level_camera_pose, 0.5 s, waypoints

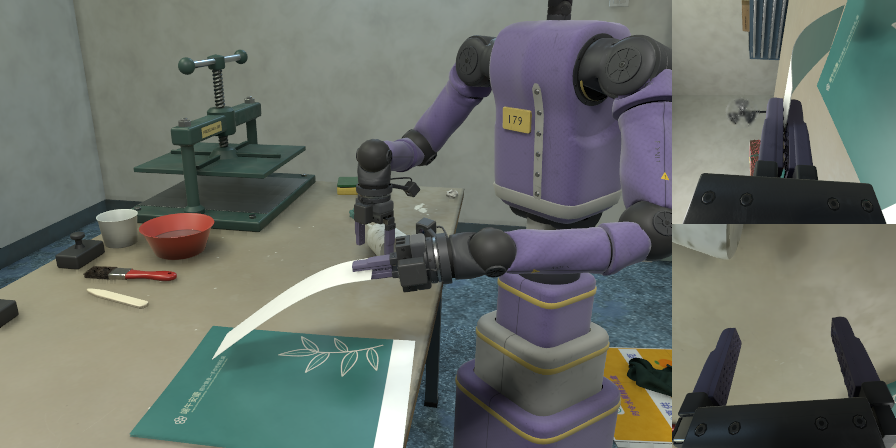R 66 428 1077, 0 100 0, 67 0 -74, 68. L 28 335 745, -98 17 11, 17 99 -2, 2. Camera 501, -1 34 94, 100 2 0
R516607519500600500567500426068 L507584436402517511517599498002

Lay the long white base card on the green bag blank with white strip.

L500585430402518496518598501000
